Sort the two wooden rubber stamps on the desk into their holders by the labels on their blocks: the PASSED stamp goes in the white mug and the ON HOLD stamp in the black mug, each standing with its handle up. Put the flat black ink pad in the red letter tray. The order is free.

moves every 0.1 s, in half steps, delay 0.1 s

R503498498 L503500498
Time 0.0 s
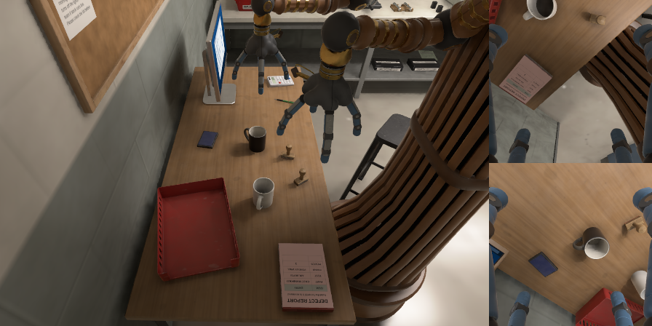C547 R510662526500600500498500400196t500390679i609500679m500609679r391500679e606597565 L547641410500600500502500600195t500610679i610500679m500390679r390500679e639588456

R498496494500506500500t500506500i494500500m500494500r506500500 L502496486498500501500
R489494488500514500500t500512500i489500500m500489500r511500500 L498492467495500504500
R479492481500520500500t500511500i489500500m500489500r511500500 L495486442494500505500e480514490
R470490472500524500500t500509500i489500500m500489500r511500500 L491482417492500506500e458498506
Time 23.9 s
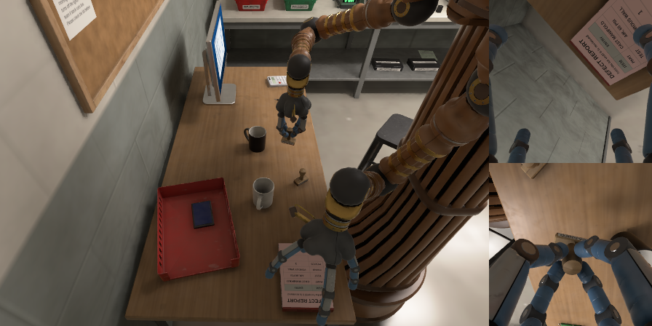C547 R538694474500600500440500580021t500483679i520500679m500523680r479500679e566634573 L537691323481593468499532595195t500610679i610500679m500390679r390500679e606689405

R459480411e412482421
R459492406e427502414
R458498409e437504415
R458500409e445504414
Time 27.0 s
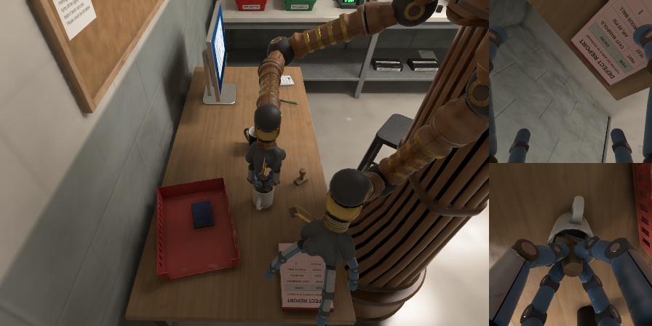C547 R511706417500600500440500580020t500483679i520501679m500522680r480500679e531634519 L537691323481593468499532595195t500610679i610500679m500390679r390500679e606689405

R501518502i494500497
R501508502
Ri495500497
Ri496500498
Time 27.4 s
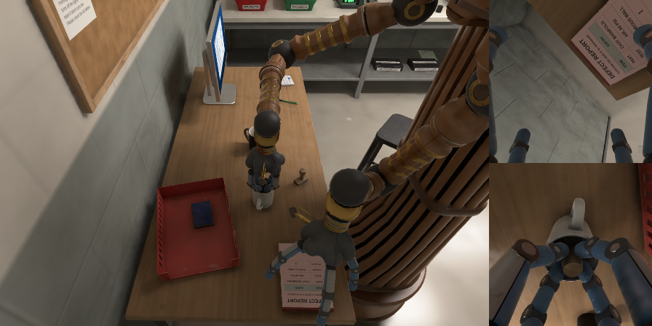C547 R511710418500600500440500580019t500483679i520501678m500522680r480500679e531635519 L537691323481593468499532595195t500610679i610500679m500390679r390500679e606689405

hold
Rt500503499i497500499m500494498r503501499
Rt500501499i499500499m500498499r501500499
Rt500499500i501500500m500501500r499500500
Rt500499500i501500500m500501500r499500500
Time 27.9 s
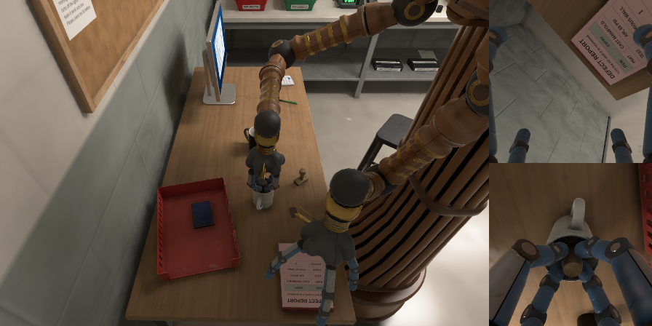C547 R511710418500600500440500580020t500482680i521501678m500522680r480500679e532635519 L537691323481593468499532595195t500610679i610500679m500390679r390500679e606689405

Rt500498500i502500500m500502500r498500500
Rt500498500i503500500m500503500r497500500
Rt500493499i507500500m500506500r494500500
Ri508500500m500506499r493500500
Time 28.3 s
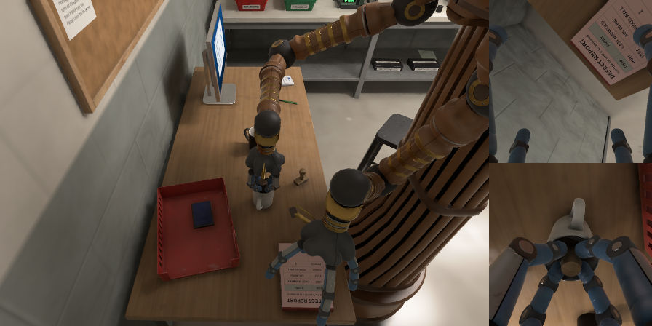C547 R511710418500600500440500580025t500478680i522501677m500523679r478500678e531635519 L537691323481593468499532595195t500610679i610500679m500390679r390500679e606689405

Ri509499502m500506500r493500501
Ri509499502m500506500r493500501
R503502500i506499503m500502501r497500502
Rt500501500i503499502m500500501r499500501
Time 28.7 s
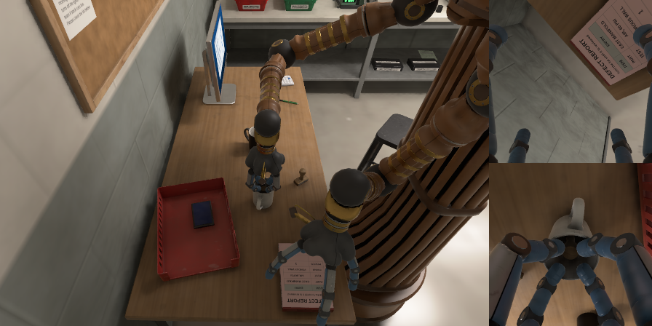C547 R511710418500600500440500580031t500476678i525500676m500526677r475500677e531635519 L537691323481593468499532595195t500610679i610500679m500390679r390500679e606689405

Rt500503499i498500500m500496499r503500499
hold
Rm500496499r503500499
Rm500498499
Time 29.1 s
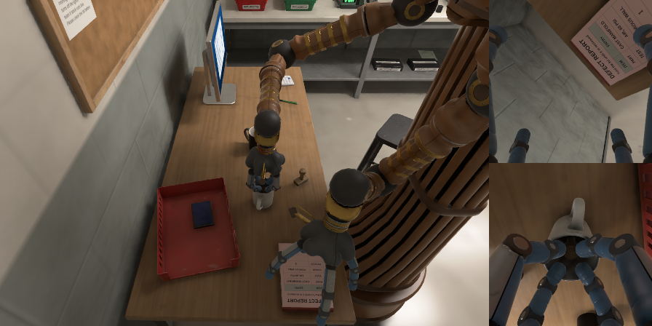C547 R511710418500600500440500580025t500478677i522500676m500522677r478500676e532635519 L537691323481593468499532595195t500610679i610500679m500390679r390500679e606689405

hold
R503490500t500490501i511500503m500510502r490500502
R504472502t500487502i516500504m500513503r487500503
R514454509i512500502r488500502e494482512
R534444520i505500501m500506501e496480525
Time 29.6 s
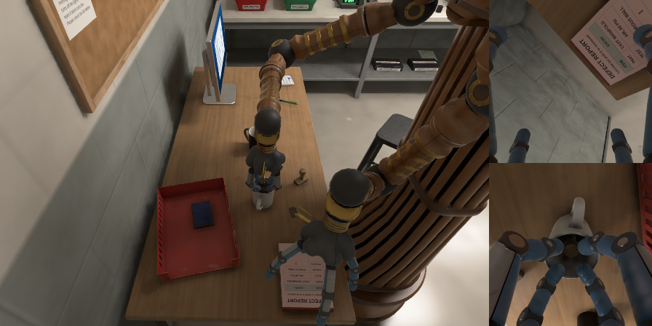C547 R511707418500600500440500580039t500470678i530500678m500529678r471500678e531635520 L537691323481593468499532595195t500610679i610500679m500390679r390500679e606689405

R555450531e504488536
R572470544i499500500e517502547
R582488551e525512551
R586498553e529518550
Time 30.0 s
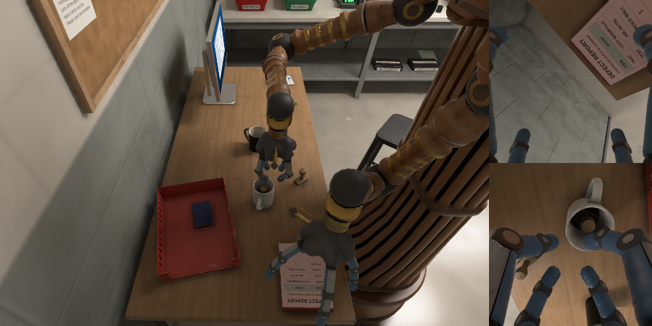C547 R521698424499600500440500580050t500465679i536500679m500535679r465500679e533632528 L537691323481593468499532595195t500610679i610500679m500390679r390500679e606689405

R587504551e531518549
R584510550e533518548
R580520548e535520544
R574536543e537524540
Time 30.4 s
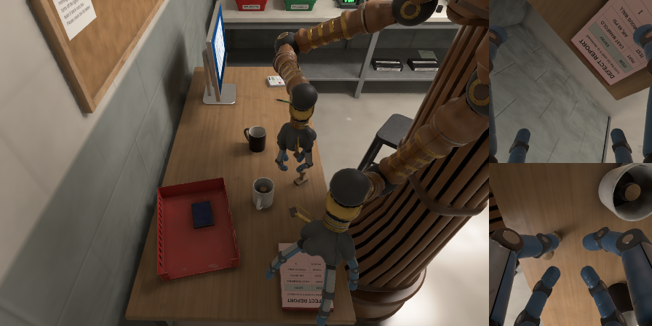C547 R539698435499600499440500580050t500465679i535500679m500535679r465500679e540636539 L537691323481593468499532595195t500610679i610500679m500390679r390500679e606689405

R555544531e531522529
R529542516e521516515
R512530506e511510505
R504514502
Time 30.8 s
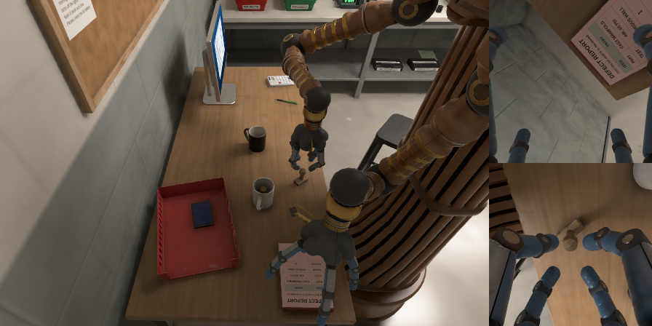C547 R551707442500600500440500580050t500465679i535500679m500535679r465500679e546641546 L537691323481593468499532595195t500610679i610500679m500390679r390500679e606689405

R502502499
hold
hold
hold
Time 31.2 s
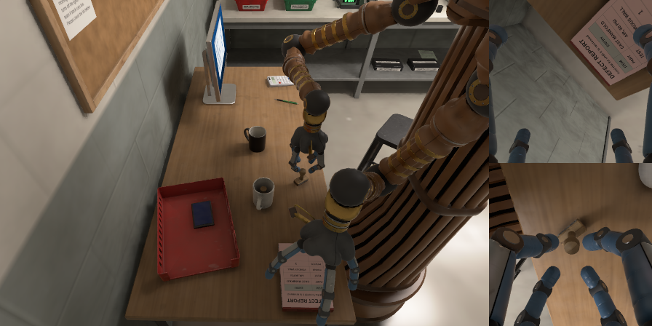C547 R551709442500600500440500580050t500465679i535500679m500535679r465500679e547641546 L537691323481593468499532595195t500610679i610500679m500390679r390500679e606689405

R500520500t500504500i496500500m500497500r503500500
R497542500t500506500i494500500m500494500r505500500
R497550500t500506500
R500546500t500506500i494500500m500494500r505500500e508510501
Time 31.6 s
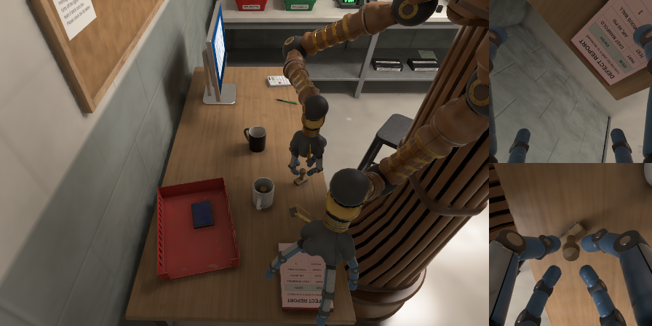C547 R550716442500600500440500580040t500471679i530500679m500530679r469500679e549644546 L537691323481593468499532595195t500610679i610500679m500390679r390500679e606689405

R503528500t500506500i494500500m500494500r505500500
Rt500506500i494500500m500494500r505500500
Rt500506500i494500500m500494500r505500500
Rt500506500i494500500m500494500r505500500
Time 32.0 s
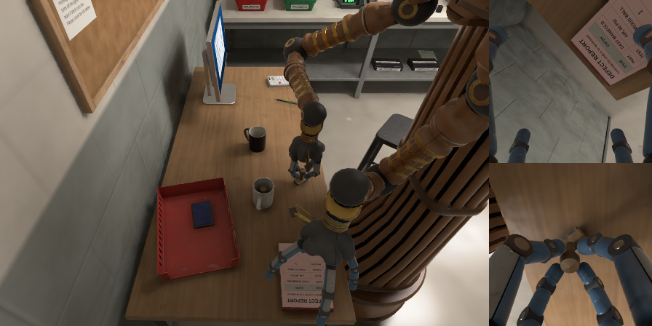C547 R550720442500600500440500580028t500477679i525500680m500525679r474500679e549644546 L537691323481593468499532595195t500610679i610500679m500390679r390500679e606689405

Rt500506499i493500499m500494499r505500499
Rt500501499i493500499m500499499r506500500
Rt500504498i497500498m500495498r502500499
Rt500506497i494500497m500490496r506500497
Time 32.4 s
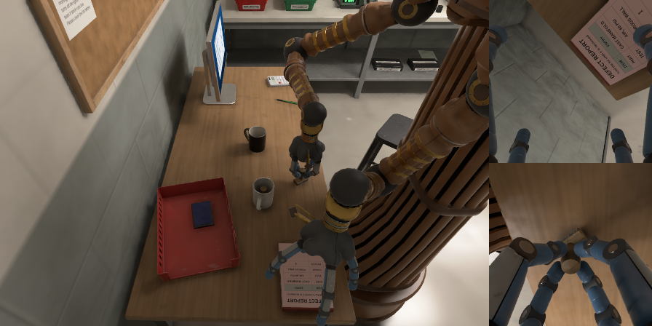C547 R550720442500600500440500580024t500480680i520500680m500523680r477500680e549644546 L537691323481593468499532595195t500610679i610500679m500390679r390500679e606689405

Rt500507497i494500496m500490496r507500496
hold
hold
R502482499
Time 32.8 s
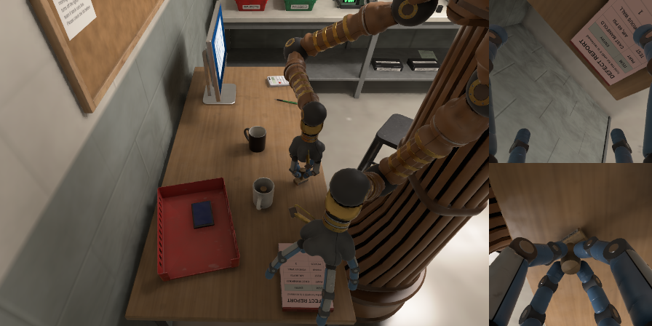C547 R550720443500600500440500580022t500481679i519501679m500522680r477500679e549644546 L537691323481593468499532595195t500610679i610500679m500390679r390500679e606689405

R502462499
R502440499
R501422502e480474500
R496410508e476462505
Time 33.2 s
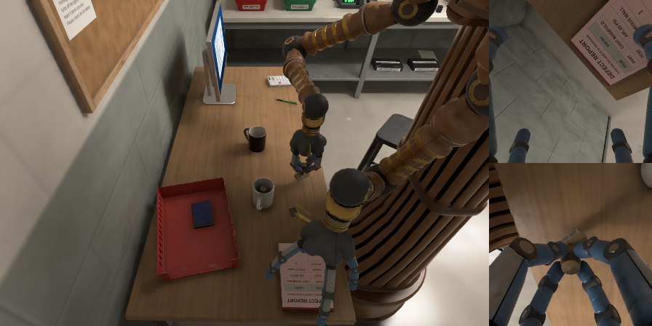C547 R551710442500600500440500580022t500481679i519501679m500522680r477500679e548643546 L537691323481593468499532595195t500610679i610500679m500390679r390500679e606689405

R486408518e481458514
R470420537e494456532
R456438555e508454551
R445462567e523458565
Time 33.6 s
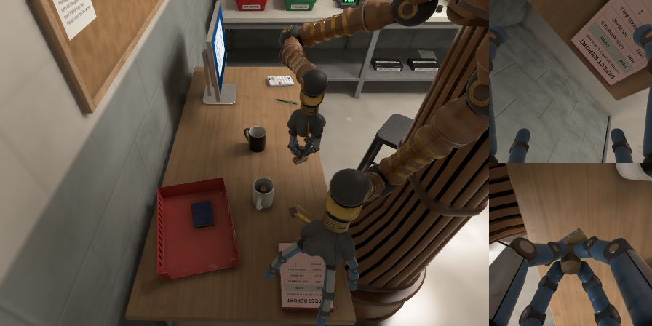C547 R546692448500600500440500580021t500481679i519501679m500522680r477500679e545634550 L537691323481593468499532595195t500610679i610500679m500390679r390500679e606690405

R438482575e532464568
R435492577e538468566
R435496577e539472560
R437500576e539476553
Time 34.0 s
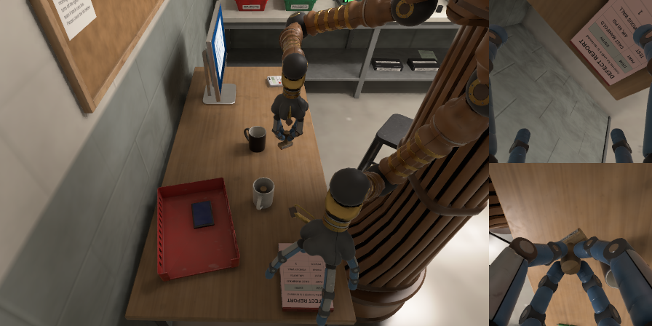C547 R530688467500600500440501580021t500481679i519501679m500522680r477500679e554625568 L537691323481593468499532595195t500610679i610500679m500390679r390500679e606689405

R437500576t500505498i495499498r507501496e534474547
R437498576e532474541
R438500575e530480535
R442506570e526484528
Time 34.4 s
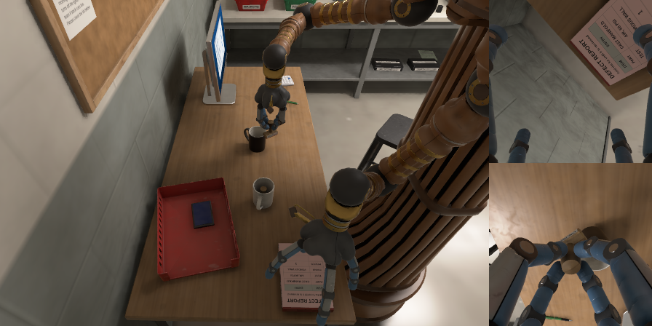C547 R518689482501600500440501580022t500481680i520500679m500522680r478500678e560621575 L537691323481593468499532595195t500610679i610500679m500390679r390500679e606689405

R449512562i495499498r505501498e521488522
R463514547t500504498i496499498m500492496
R475514531
R489508513i495500498r506501497
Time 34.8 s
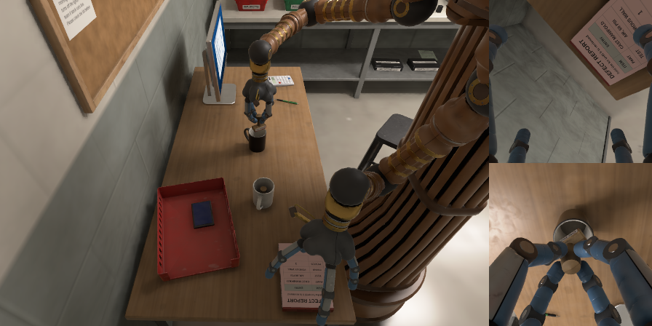C547 R507692495501600500440501580022t500481680i520500679m500522680r478500679e565618581 L537691323481593468499532595195t500610679i610500679m500390679r390500679e606689405

Rt500505498
hold
hold
hold
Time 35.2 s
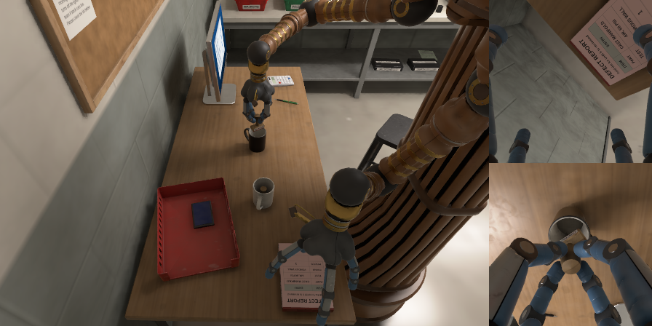C547 R506692495500600500440500580022t500481680i520500680m500522680r478500679e565618581 L537691323481593468499532595195t500610679i610500679m500390679r390500679e606689405

hold
R502498496
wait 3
R502502493
R503508490
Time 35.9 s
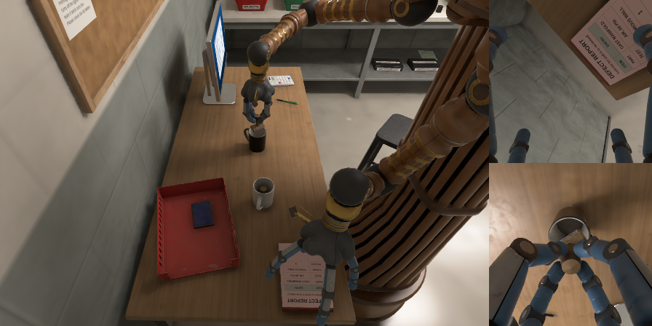C547 R506692495500600500440500580021t500481680i520500680m500522680r478500679e565619580 L537691323481593468499532595195t500610679i610500679m500390679r390500679e606689405

R502520493
R500534497
R502544499e504520495
R504546499e504518495
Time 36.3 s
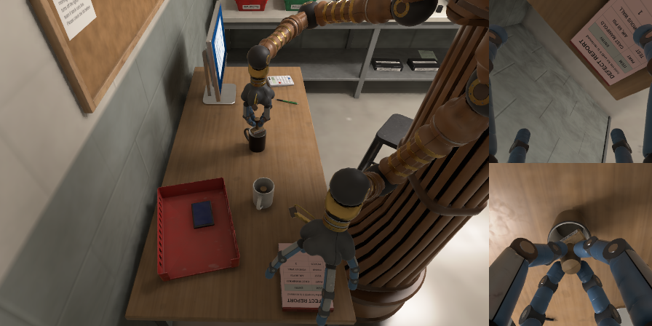C547 R506697494500600500440500580021t500481680i520500680m500522680r478500678e565621579 L537691323481593468499532595195t500610679i610500679m500390679r390500679e606689405

R503544500t500505497i494500497m499491496e505520494
R503540500e505520494
R502528499
R502518499
